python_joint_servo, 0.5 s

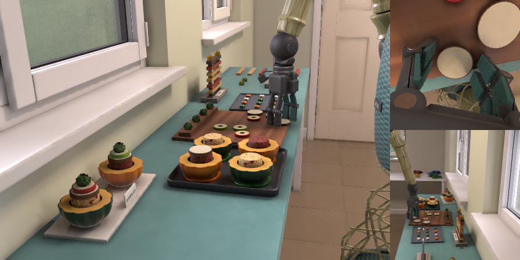R joints 160 1 17 141 -18 -21 76, 457 -118 31, 0 0 -100, -68 -73 0, 66. Torso joints 424. Camera 571 1182 431, 12 -94 -32, -99 -12 -4
arm.servo_j([2.793, 0.020, 0.295, 2.465, -0.319, -0.367, 1.322])
arm.gripper.move(0.066)
torso.move(0.424)

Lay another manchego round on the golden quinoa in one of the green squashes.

arm.servo_j([2.792, 0.019, 0.296, 2.464, -0.318, -0.366, 1.323])
arm.gripper.move(0.051)
